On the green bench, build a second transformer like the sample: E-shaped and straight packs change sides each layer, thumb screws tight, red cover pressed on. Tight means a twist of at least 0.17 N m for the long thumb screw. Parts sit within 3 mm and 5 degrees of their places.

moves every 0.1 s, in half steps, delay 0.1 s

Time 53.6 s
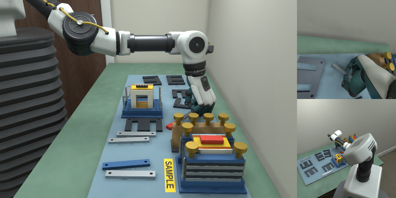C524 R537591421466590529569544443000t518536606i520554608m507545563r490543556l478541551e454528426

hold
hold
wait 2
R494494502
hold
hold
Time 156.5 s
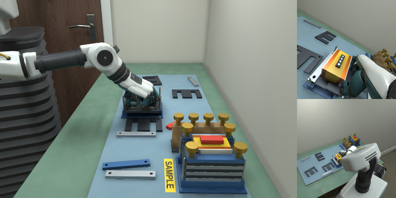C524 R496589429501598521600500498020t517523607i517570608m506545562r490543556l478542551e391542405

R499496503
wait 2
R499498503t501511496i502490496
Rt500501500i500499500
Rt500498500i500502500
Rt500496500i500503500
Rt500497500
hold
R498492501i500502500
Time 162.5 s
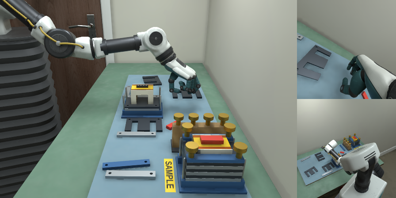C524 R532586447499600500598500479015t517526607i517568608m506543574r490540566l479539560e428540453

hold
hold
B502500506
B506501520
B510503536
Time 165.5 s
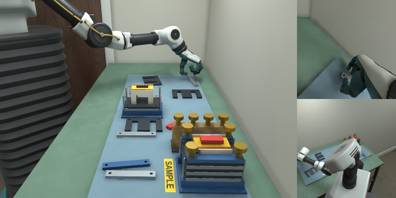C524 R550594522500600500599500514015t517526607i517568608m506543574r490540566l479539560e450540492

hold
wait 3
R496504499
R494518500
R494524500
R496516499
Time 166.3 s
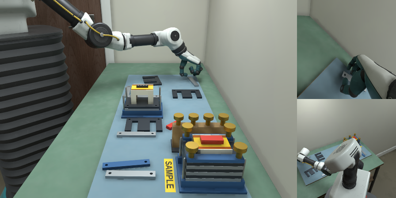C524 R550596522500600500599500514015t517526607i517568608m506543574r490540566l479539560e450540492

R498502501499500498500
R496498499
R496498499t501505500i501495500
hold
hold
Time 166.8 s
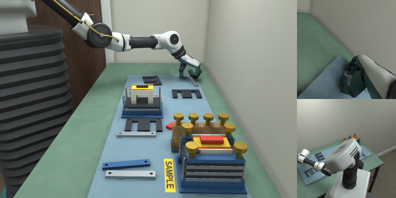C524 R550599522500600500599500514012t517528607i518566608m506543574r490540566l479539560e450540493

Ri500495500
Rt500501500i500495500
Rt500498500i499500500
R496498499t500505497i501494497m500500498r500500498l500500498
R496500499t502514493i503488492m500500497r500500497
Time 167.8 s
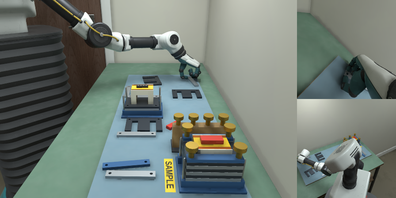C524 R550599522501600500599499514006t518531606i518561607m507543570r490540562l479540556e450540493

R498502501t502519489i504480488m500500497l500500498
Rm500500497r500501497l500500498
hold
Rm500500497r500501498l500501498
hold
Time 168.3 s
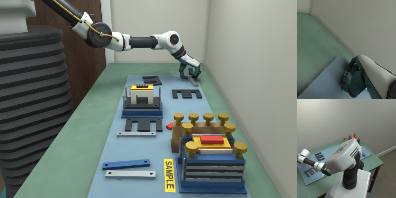C524 R550599522501600500599499514005t518531606i518561608m507543565r490541558l479540553e450540493

R496500501
Rm500501499r499501499l500501499
hold
hold
R498474501m500501500r500501499
R496450501
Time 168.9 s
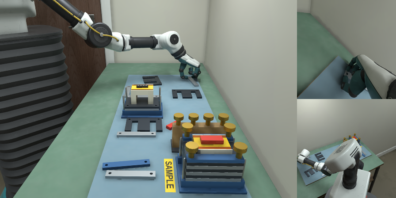C524 R550599522501600500599500514006t518532607i518561608m507544563r490542557l478542551e450540493

R498414501
R495398498
R491394488503510501500
R482410475505520502500
R464434447511534502500
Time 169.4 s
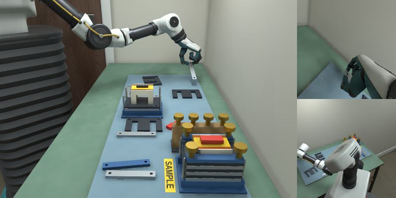C524 R549579521500600501599500510006t518532607i518561608m507545563r490542556l478542551e450541489

R445456420516544503500
R435472402518552502500
R430480396517554500500
R430484396516554498500
R428486396516554498500
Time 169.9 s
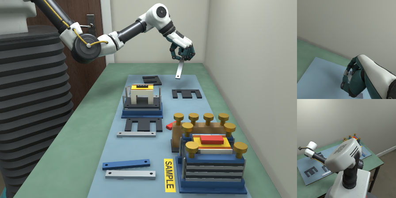C524 R535570500503599514596501471006t519532607i518561608m507545563r490542556l478542551e443548469

R431486397518554496500
R432486401515552495500
R439486414513546495500
R449488431511538496500
R470492460506522498500
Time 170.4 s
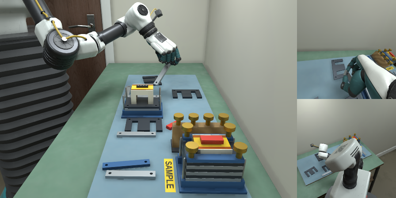C524 R519567476517596524574503433006t518532607i518561608m507545563r490542556l478542551e433536427

R488496485
R498498501500502500500
hold
hold
B496500503
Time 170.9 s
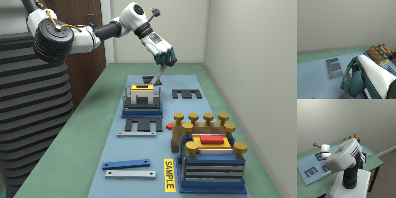C524 R518567474519595524571504430006t518532607i518561608m507545563r490542556l478542551e433532423

B484502511
B468504523
R488490496500500500500 B456504532
B448504538
B447505538
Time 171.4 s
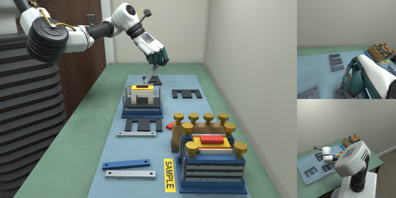C524 R508567478516595525576504435006t518532607i518561608m507545563r490542556l478542551e429531420

B453505534
R506500506 B465503525
B481502514
hold
hold
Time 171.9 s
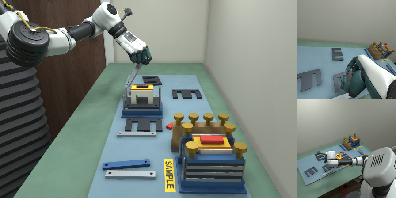C524 R494567479514595527582504443006t518532607i518561608m507545563r490542556l478542551e420533417

hold
Ri504480486r500501500
hold
hold
hold
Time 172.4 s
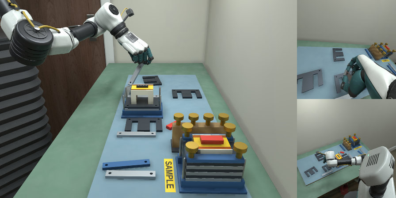C524 R495567480514595527582504443006t518532607i519561608m507545563r490543556l478542551e420532416

hold
R501492504
R508466504498500501500
R521438505496500501500
R550426509495502504500
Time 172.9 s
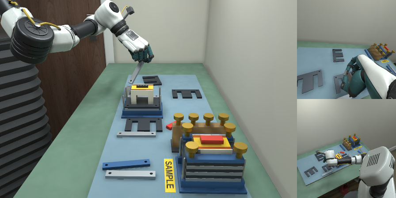C524 R496564480514596526582504443006t518532607i519561608m507545563r490543556l478542551e421530416

R579436512494504506500
R602458512492506507500
R611476513492506507500
R610490509491508505500
R606494504491510505500
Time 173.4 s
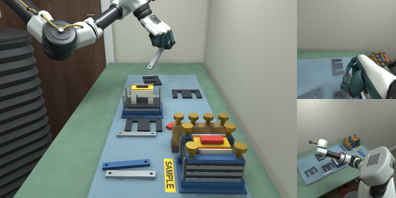C524 R518553482509597521579506439006t518532607i519561608m507545563r490543556l478542551e432535438

R596496495491512505500
R585496488492512503500
R575496479492514503500
R566496459492514503500
R556496437492518503500
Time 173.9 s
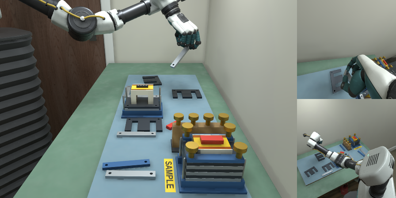C524 R540553479505599515572507431006t518532607i519561608m507545563r490543556l478542551e442526465

R524496415493520505500
R485496401494524506500
R452496396492526507500
R432496399492528507500
R420494410495530508500
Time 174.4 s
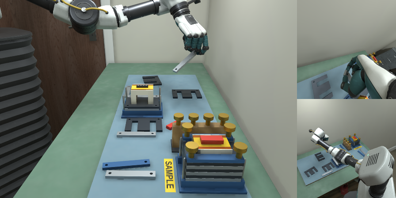C524 R540553458502600509558506419006t518532607i519561608m507545563r490543556l478542551e446519462

R415494414495534508500
R415496418497536510500
R413500419498538511500
R416508428498536511500
R426516437497534510500
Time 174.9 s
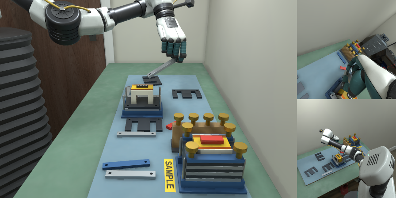C524 R520554437497600506532507405006t518532607i519561608m507545563r490543556l478542551e439521432

R434526447499532509500
R447540460500532511500
R459554470502530510500
R475558484500522506500
R487544492
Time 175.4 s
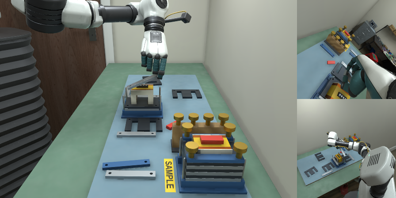C524 R508564427492599507506508400006t518532607i519561608m507545563r490543556l478542551e435510415

R493524498
R496504499500500500500
R496496499
hold
hold
hold
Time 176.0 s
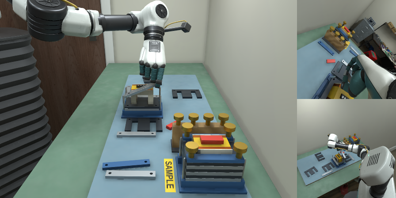C524 R507569426491599507503507400006t518532607i519561608m507545563r490543556l478542551e434516417

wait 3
R496494499
hold
R496494499
hold
hold
R495502504
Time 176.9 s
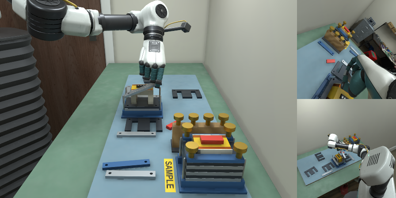C524 R507569426491599507503507400006t518532607i519561608m507545563r490543556l478542551e434515417

R495510508502498499500
R495514510
R495516510
R496524508
R496532508
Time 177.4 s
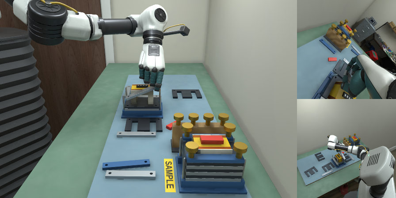C524 R506573428491599508504508400006t518532607i519561608m507545563r490543556l478542551e433518419

R496538508500502500500
R496538508500504500500
R498532505498506501500
R497526503498508501500
R496522501498510501500
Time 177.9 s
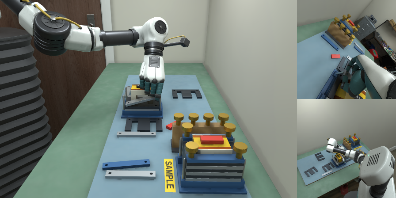C524 R506582429491599508501508400006t519532607i519561608m507545563r490543556l478542551e432527426

R496518501498510501500
R496510501500508500500
hold
R496496501
hold
hold
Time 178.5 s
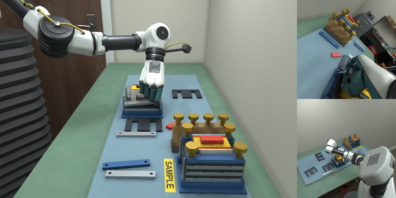C524 R506586430491599508495507400006t518532607i519561608m507545563r490543556l478542551e432530431

R496498501499502498500
R496502501497504499500
R497506503497506499500
R497506503498508501500
R495506504
R497494503500500500500
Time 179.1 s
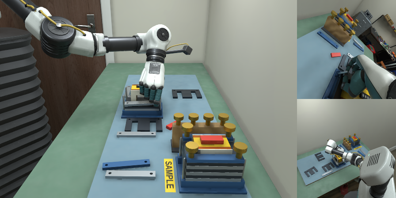C524 R506587429491599507491506401006t518532607i519561608m507545563r490544556l478542551e433531434

hold
hold
hold
Rt502519490i504480485
R496496501
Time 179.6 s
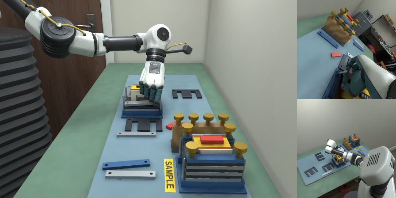C524 R506586430491599507492506401006t518532607i519561608m507545563r490544556l478542551e433531434

R495498504499504498500
R495502504
R495504504500504500500
R495506504500504500500
R494508506
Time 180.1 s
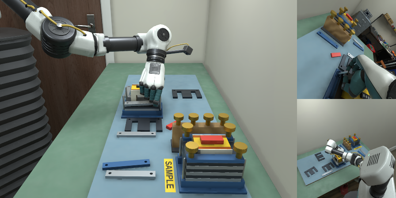C524 R507587430492599507490506401006t517531607i518561608m507545563r490544556l478542551e433531434

R494508506
R494506506498502501500
hold
hold
R496502506
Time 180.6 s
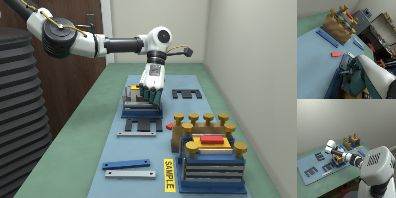C524 R507588430492599507489506401006t517531607i518560608m507545563r490544556l478542551e433532436

R496496501500500500500
R495496504
hold
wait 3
R496494501500500500500
hold
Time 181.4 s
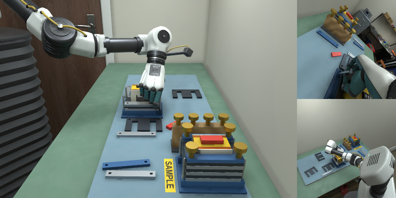C524 R507588430491599507489507401006t517531607i518560608m507545563r490544556l478542551e433532435

hold
R496496501
hold
R496494501500500500500
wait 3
R496496501t503513494i503486492
Rt501503499i501496499
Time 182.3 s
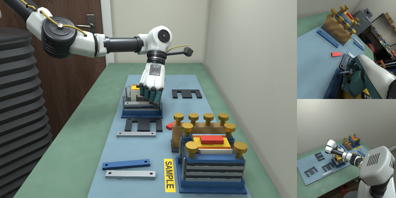C524 R507588430491599508490507401006t517531607i518560608m507545563r490544556l478542551e433532435

Rt500498500i500501500
Rt499496501i498504500
Rt499495501i499505499
Rt499497500
Rt500499499
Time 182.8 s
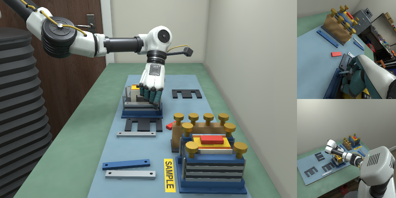C524 R507588430491599508490507401013t517527608i518564608m507545563r490544556l478542551e433532435

hold
R496492501
R495482504497502499500
R495474504
R495478504
Rt500501500i500501500m500499502r500499501l500499501
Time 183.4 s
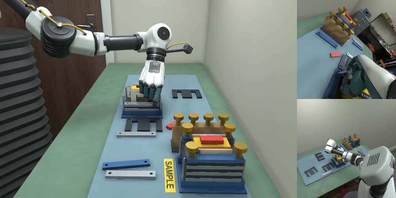C524 R506585430492599507489506401014t517527607i518566608m507545563r490544556l478542551e433531434

Rm500499505r500500503l501498503
R498496501m500498507r500499504l501498505
Rm500499507r500496504l500500504
R496496501499500498500t500498499i499502500m500500506r500498505l500500503
R496482501499498498500t499491500i498508500r500500504
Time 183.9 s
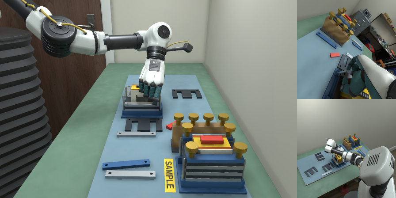C524 R506585430492599507489506401012t517527607i518567608m507543571r490541561l478540556e433531434

R499464503499496498500i499508500r500501505l500500502
R510452509499484498500m500500501r500500503
R525454521499468498500t500498500l500500502
R543470536499450496500r500499501
R558484549500438494500
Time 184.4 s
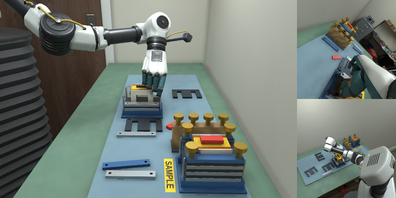C524 R510577433492600505504506400025t516519607i517575608m507544574r490541566l478540558e434529431

R561506552500434494500
R558526547500438494500l501499501
R540542534501448496500
R520546520501462496500
R507534508501478496500
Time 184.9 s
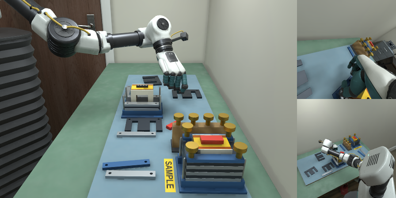C524 R523583443494600502553505416025t516519607i517575608m507544574r490540566l479539560e434534441

R498516501
R497502499
hold
hold
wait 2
B499499502
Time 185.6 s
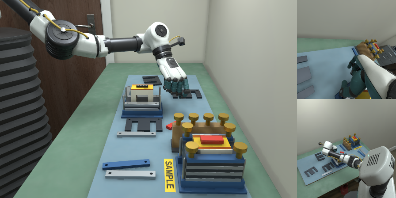C524 R524586443495600502556504418025t516519607i517575608m507544574r490540567l479539560e433535441

B496496506
B492492511
B488487517
B485483522
B482480527
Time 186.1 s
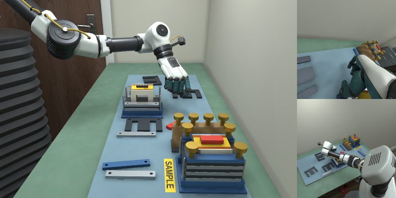C524 R526586445495600502559504419025t516519607i517575608m507544574r490540567l479539560e435534439

B479477531
B477475535
B475472539
B473470541
B472468543
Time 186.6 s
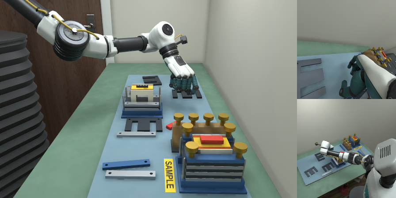C524 R532586451495600501568504427025t516519607i517575608m507544574r490540567l479539560e442534435

B472468543
B471467544
B471467544
B472468543
B473470541
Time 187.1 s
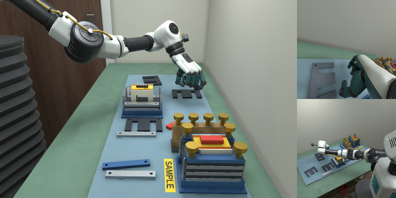C524 R539586460495600500579504439025t516519607i517575608m507544574r490540567l479539560e453535430

B475472538
B476474536
B478476533
B481479528
B485483523
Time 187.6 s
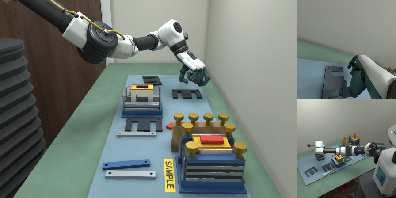C524 R545586470495600500588504452025t516519607i517575608m507544574r490540567l479539560e465535427

B488487518
B491491513
B495494508
hold
hold
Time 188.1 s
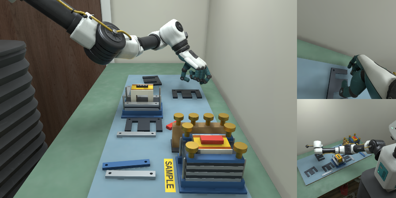C524 R546586474495600499590504457025t516519607i517575608m507544574r490540567l479539560e468535426

hold
hold
hold
R488498507502486499500
R476500517502470499500
